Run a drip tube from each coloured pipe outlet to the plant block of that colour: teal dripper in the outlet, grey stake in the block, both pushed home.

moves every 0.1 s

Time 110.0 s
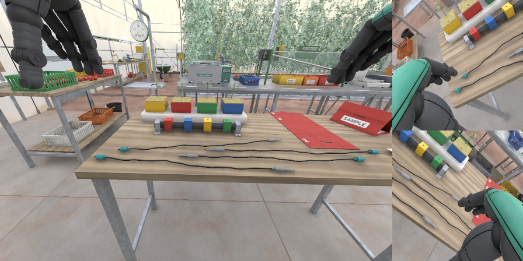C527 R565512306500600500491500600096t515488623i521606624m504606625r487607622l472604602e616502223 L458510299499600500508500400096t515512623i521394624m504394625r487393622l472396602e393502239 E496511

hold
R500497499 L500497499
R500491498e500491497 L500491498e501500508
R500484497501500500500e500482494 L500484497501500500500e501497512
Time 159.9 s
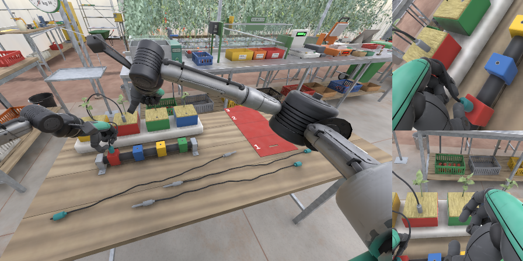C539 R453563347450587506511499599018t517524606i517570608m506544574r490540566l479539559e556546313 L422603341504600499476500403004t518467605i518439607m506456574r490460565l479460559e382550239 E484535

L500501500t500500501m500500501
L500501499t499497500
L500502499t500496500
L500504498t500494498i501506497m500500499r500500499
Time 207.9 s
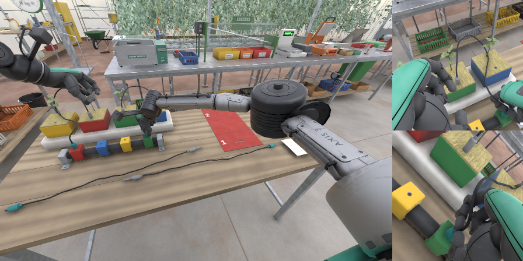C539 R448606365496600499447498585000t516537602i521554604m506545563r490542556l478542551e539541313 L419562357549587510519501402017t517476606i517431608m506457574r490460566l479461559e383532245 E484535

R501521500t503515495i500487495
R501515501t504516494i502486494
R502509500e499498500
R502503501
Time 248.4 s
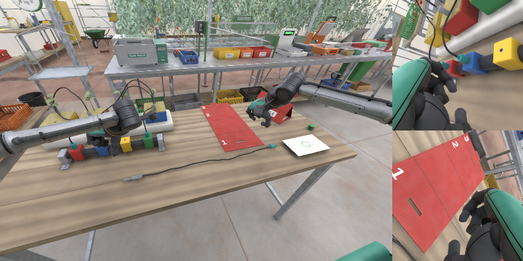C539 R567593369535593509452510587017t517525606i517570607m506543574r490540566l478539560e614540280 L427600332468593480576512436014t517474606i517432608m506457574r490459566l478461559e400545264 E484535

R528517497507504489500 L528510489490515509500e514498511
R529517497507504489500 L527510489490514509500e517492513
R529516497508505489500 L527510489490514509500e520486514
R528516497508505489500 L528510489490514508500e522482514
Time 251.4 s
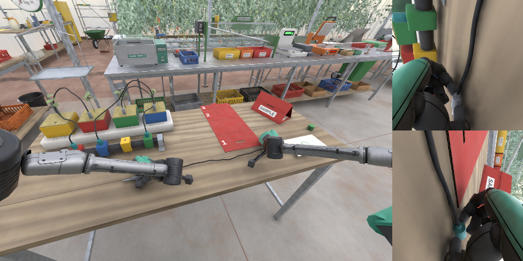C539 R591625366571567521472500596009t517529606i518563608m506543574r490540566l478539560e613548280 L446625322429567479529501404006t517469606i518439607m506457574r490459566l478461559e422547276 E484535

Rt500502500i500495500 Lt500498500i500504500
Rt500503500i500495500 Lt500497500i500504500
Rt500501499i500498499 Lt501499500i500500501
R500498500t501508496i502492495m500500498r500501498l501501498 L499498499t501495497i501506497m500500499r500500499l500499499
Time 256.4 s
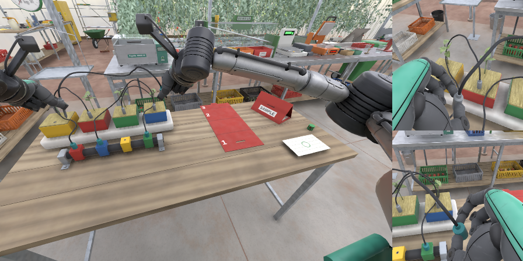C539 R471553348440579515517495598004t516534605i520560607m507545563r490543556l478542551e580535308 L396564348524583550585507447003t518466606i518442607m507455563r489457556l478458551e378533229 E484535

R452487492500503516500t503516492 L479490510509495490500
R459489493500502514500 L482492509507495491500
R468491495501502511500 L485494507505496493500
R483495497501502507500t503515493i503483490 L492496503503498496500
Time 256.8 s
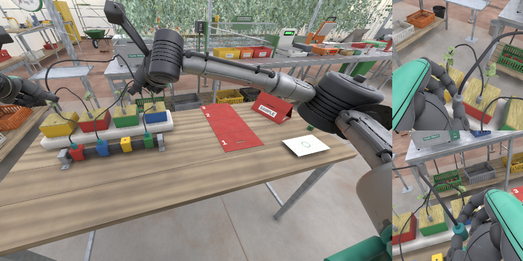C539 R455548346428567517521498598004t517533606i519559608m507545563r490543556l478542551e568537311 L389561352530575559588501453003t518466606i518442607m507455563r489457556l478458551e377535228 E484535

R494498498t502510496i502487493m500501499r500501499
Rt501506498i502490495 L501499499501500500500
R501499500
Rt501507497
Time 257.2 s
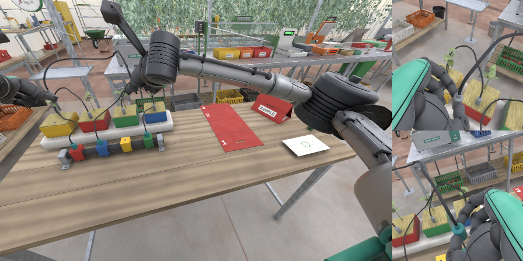C539 R454548346427566518522498598005t517533607i519560608m506546562r490544556l478542551e566537312 L389560352531574560588501453003t518466606i518442607m507455563r489457556l478458551e377535227 E484535

hold
hold
hold
Lt499494497
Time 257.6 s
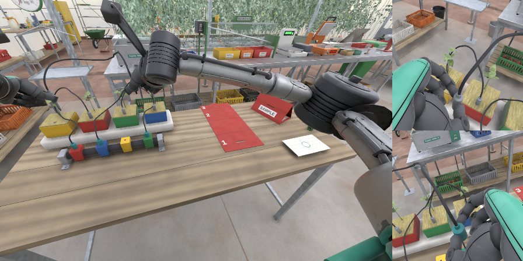C539 R454548346427566518522498598005t518533607i519560608m506546562r490544556l478542551e566537312 L389560352531574559588501453003t518466606i518442607m507455563r489457556l478458551e377535227 E484535

B501501500
B504508500
B510520500
L497501501 B518534500
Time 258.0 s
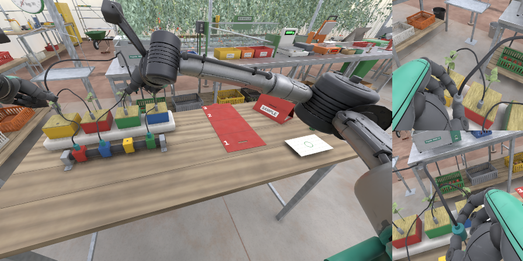C539 R454547346427566518522498598005t518533607i519560608m506546562r490544556l478542551e566537312 L389559352530575560588502453003t517466606i518442608m507455563r489457556l478458551e376535227 E484535

B524545500
B527552500
B526552499
B524546499
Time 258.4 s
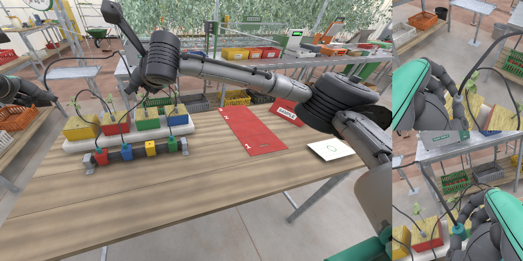C539 R454548346427567518522498598005t518533607i519560608m506546562r490544556l478542551e570537311 L389561352531574559588501453003t517466606i518442608m507455563r489457556l478458551e381535226 E484535

R505498498500500500500 B519536500
B512524500
hold
R505498499
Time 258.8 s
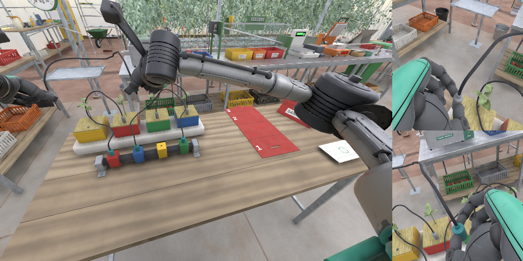C539 R455548346428567517522498598005t518533607i519560608m506546562r490544556l478542551e568537311 L389561352531574559588501453003t517466606i518442608m507455563r489457556l478458551e378535227 E484535

hold
hold
hold
hold
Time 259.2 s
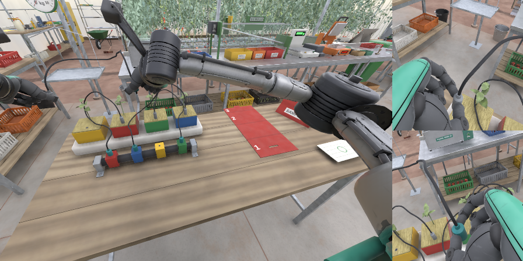C539 R454548346427566518522498598005t518533607i519560608m506546562r490544556l478542551e566537312 L389560352530574559588501453003t517466606i518442608m507455563r489457556l478458551e377535228 E484535

hold
hold
hold
hold
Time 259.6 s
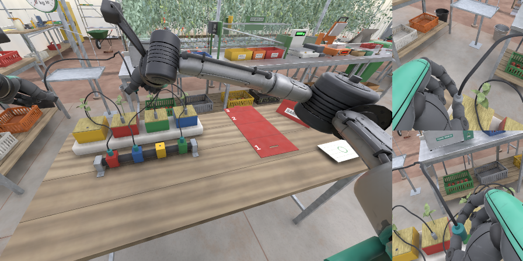C539 R454548346427566518522498598005t518533607i519560608m506546562r490544556l478542551e566537312 L389560352530574559588501453003t517466606i518442608m507455563r489457556l478458551e377535228 E484535

hold
hold
hold
hold
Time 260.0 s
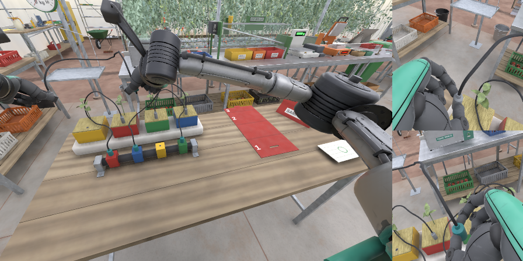C539 R454548346427567518522498598005t518533607i519560608m506546562r490544556l478542551e566537312 L389560352531574559588501453003t517466606i518442608m507455563r489457556l478458551e377535228 E484535

L501503500
R501500500 L501522500
R502500501 L501544501
L501554501i502509495
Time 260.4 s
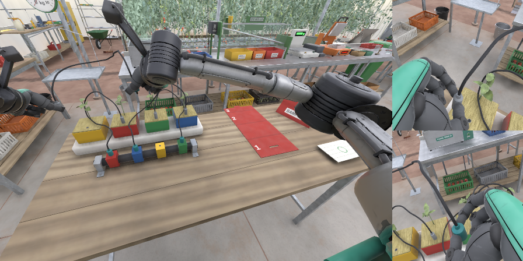C539 R455548346427566518522498598005t518533607i519560608m506546562r490544556l478542551e566537312 L389572352531574559588501453003t517466606i518442608m507455563r489457556l478458551e377538228 E484535

R501499501 L501549501500501500500i502508495
L501530500
hold
hold
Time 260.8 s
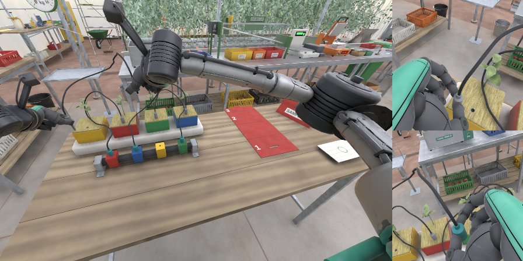C539 R455548346427566517522498598005t518533607i519560608m506546562r490544556l478542551e567537312 L390583352531574559588501452003t517466606i519442607m507455563r489457556l478458551e377542228 E484535

R500500500500500499500 L500499499t500495497
R500500500
hold
hold
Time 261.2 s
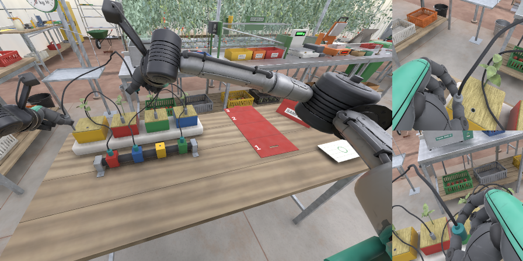C539 R455548346428567517522498598005t518533607i519560608m506546562r490544556l478542551e567537312 L390583352531574559588501452003t517466606i519442607m507455563r489457556l478458551e377542228 E484535

hold
hold
hold
L502500505
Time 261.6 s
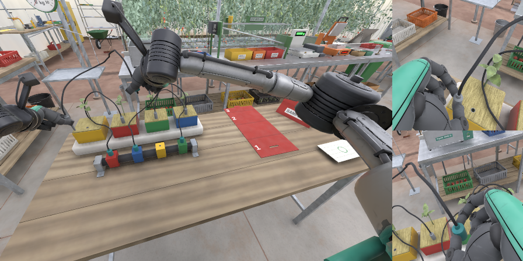C539 R455548346428567517522498598005t518533607i519560608m506546562r490544556l478542551e566537312 L390583352531574559588501452003t517466606i519442607m507455563r489457556l478458551e377542228 E484535

Rt502507497i501490494m500500501 L504501511e504497513
L506503517
L507503520501499500500
L507503518
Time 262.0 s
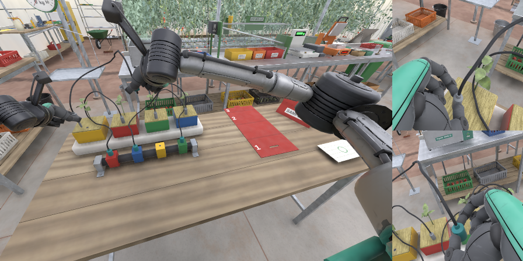C539 R455548346428567517522498598005t519532607i519559608m506546563r490544556l478542551e566537312 L392584359531574560588501453003t517466606i519442607m507455563r489457556l478458551e379542234 E484535

L505501514501500500500
L503502507501500500500
L501503502
L500504500
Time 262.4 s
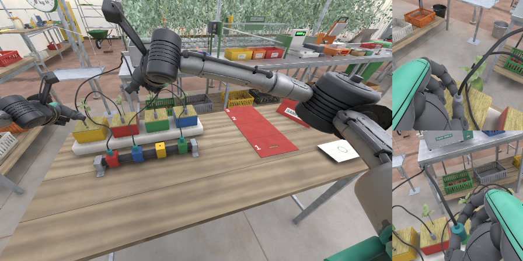C539 R455548346428567517522498598005t519532607i519559608m506546563r490544556l478542551e567537312 L393585362531574560588502453003t517466606i519442607m507455563r489457556l478458551e381543238 E484535

L500503500
L500504500
L500504499
L500504499
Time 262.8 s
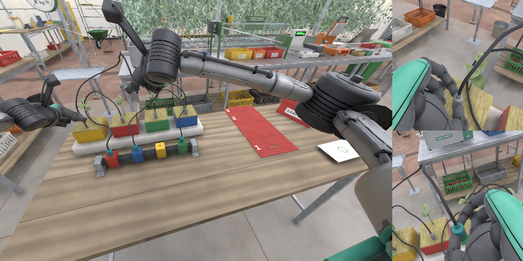C539 R455548346428567517522498598005t519532607i519559608m506546563r490544556l478542551e566537312 L393587362531574560588502453003t517466606i519442607m507455563r489457556l478458551e381543238 E484535

L500503500
L500502500
hold
hold
hold
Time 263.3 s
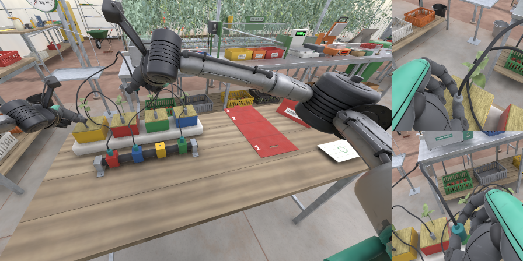C539 R455548346428567517522498598005t519532607i519559608m506546563r490544556l478542551e566537312 L393588362531574560588502453003t517466606i519442607m507455563r489457556l478458551e381544238 E484535

L500503500t501492496i501510494
L500507500t501491495i501511493
L501508500t501489495i502513493
L500506500
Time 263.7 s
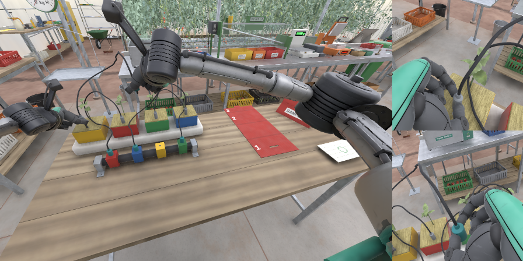C539 R455548346428567517522498598005t519532607i519559608m506546563r490544556l478542551e566537312 L393590362531573560588502453003t517466606i518442607m507455563r489457556l478458551e381545238 E484535

L500505500
L500507500t501486492i503515491
L500508500t502483490i504517489
L499509500t502481489i504519487
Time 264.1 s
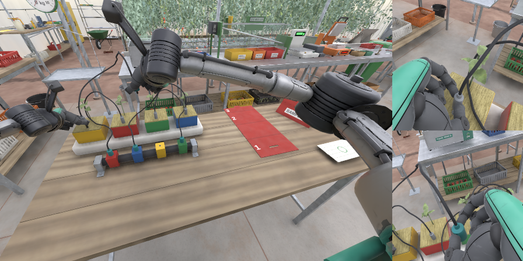C539 R455548346428567518522498598005t519532607i519559608m506546563r490544556l478542551e566537312 L393591363531573561588502453003t518467606i519442607m507455563r489457556l478458551e381545239 E484535

L500511500t502478487i504521486
L500511500t502476485i505522484
Lt502475483i505523482
L500507500
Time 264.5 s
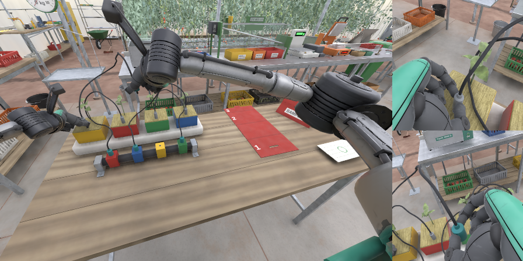C539 R455548346428567518522498598005t519532607i519559608m506546563r490544556l478542551e566537312 L393592363531573561588502453003t519467606i519442607m507455563r489457556l478458551e381546239 E484535

L500504500i505523483
L500501500
hold
hold
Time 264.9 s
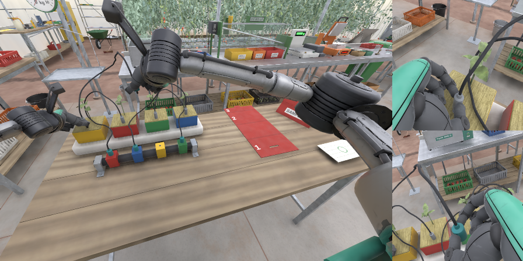C539 R455548346428567517522498598005t519532607i519559608m506546563r490544556l478542551e567537312 L393592362531573560588502453003t518466607i519442607m507455563r489457556l478458551e381546238 E484535

Rt499508496
hold
Lt501480488i504519487
L500501500t500493497i501507497
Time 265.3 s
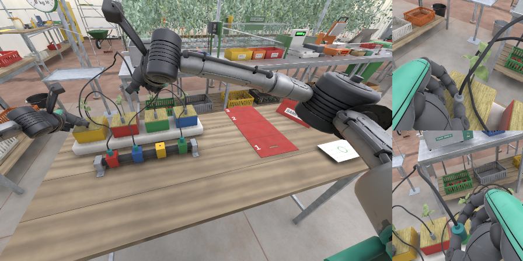C539 R455548346428567517522498598005t518532606i519559608m506546563r490544556l478542551e566537312 L393592362531573560588502453002t518466607i519442608m507455563r489457556l478458551e381546238 E484535

L500500500t500501500i500499500
L500499500t500502500
L500497500499500500500t500502500i500498500
L500493500t500503500i500498500
L501488500499500500500t500505500i499494500m500500502r500501501l500501501e500492501
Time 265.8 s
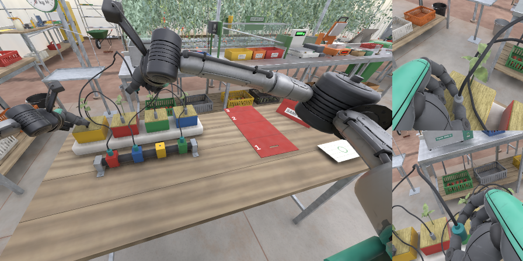C539 R455548346428567517522498598005t518532606i519559608m506546563r490544556l478542551e567537312 L393591362531574560588501453006t518469607i518440608m507455563r489457556l478458551e381545238 E484535

L501487500m500501506r500500503l501503503e500491501
L501487500499500499500t499501500r500501504l500501504
L500493500m500500506l501502504
Lm500500506r501503504l501501505
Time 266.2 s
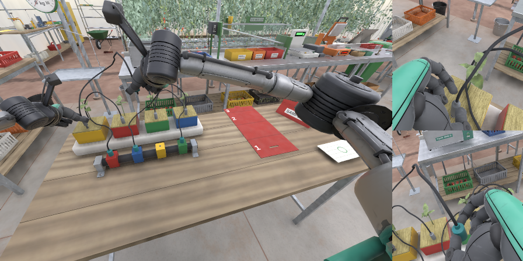C539 R455548346428567517522498598005t518532606i519559608m506546563r490544556l478542551e566537312 L393587362531574559588500453012t518472607i518435608m507456569r490458560l478460555e381543239 E484535

Lr500502504
Lr500501505
Lt500497500i500503500l500500502
Lt500495499i500505500
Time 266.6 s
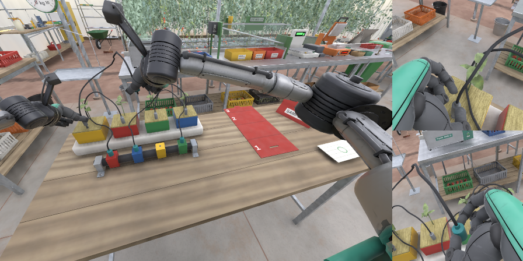C539 R455548346428567517522498598005t518532606i519559608m506546563r490544556l478542551e567537312 L393587362532574559588500453010t517471607i517435608m507457574r490460566l479461559e381543239 E484535

L500499499
Lt500497500i501505500
Li500505500
Lt500498500i500504500
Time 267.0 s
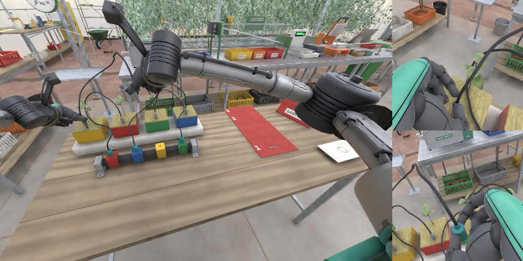C539 R455548346428567517522498598005t518532606i519559608m506546563r490544556l478542551e567537312 L393586362532575559588500453002t517466607i518442608m507457574r490460566l478461560e381543238 E484535

Lt500498500i500502500
Lt500497500
Lt501497498i501505497r500500499l501500499
Lt500499500i500500499r501500500l501500500
Lt500498499i500503499r500500499
Lt500499501i500498501r500500501
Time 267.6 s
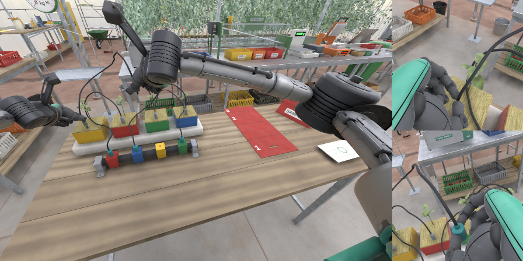C539 R455548346428567517522498598005t518532606i519559608m506546563r490544556l478542551e567537312 L393586362532574559588500453000t518463606i519445607m507457574r490460566l479461559e381543238 E484535

Lt500498499i500502500r499500500
Lt500497498i500504499m500500497r500500497l500500498
L500501500t500501500i500501500
L500502500
L501503500r500499500l500499500
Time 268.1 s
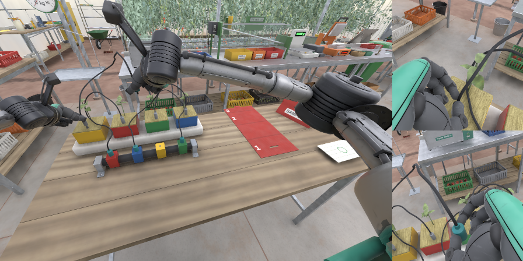C539 R455548346428567517522498598005t518532606i519559608m506546563r490544556l478542551e567537312 L393587362532574559588500453000t518463606i519445608m507456571r490460563l479461558e381543239 E484535

L501505500t500499500m500500501
L501507500r500500501
L501508500
L500511500
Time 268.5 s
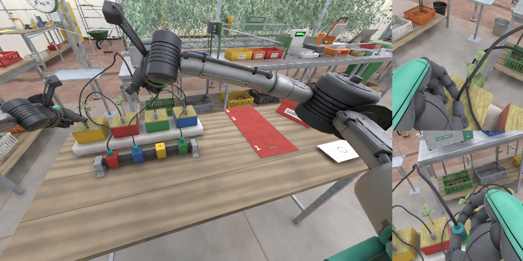C539 R455548346428567518522498598005t518532606i519559608m506546563r490544556l478542551e566537312 L393588363532574559588500453000t518464606i519444608m507456572r490460564l479460558e381544239 E484535

L500514501t499497499i500503499
L500516501t500495498i501505498m500500498r500499498l500500498
L501519501t499492497i501508497m500500497r500500497
L501521501t500488495i502511496m500500497r500500497l501499498
